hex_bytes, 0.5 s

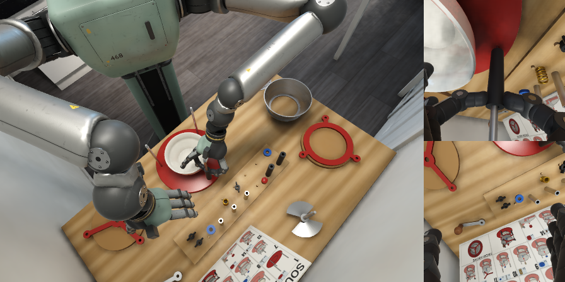R -161 589 87, 1 100 0, 93 -1 37, 126, tips 0 -75 145, 23 74 147, 0 74 147, -23 74 147. L -72 776 259, -24 88 -42, 88 1 -47, 13, tips 0 17 129, 23 -78 145, 0 -14 130, -23 -78 145. Base. Camera 873, -6 90 43, 100 7 0

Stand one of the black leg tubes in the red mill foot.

8008008008008008000008008008008008008008008008008008008008448048748037D8800FFE8008388148008008008007A5833800800800800800800
